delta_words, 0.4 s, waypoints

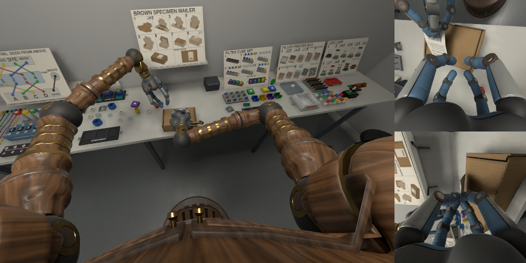R -100 628 568, -11 38 92, -67 65 -35, 2, tips 0 -11 178, 11 0 179, 0 11 178, -11 0 178. L -216 601 634, 37 90 -20, -48 0 -88, 34, tips 0 27 179, 27 0 179, 0 -27 179, -27 0 179. Base. Head -8 56. Camera 769, 0 83 56, 100 0 0

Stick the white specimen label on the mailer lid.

R left 1 down 12 tipaway 0 close 2t500506497i491500495m500491495r509501495 L right 0 tipaway 0 close 1t500499500i500500500m500500500r500500500
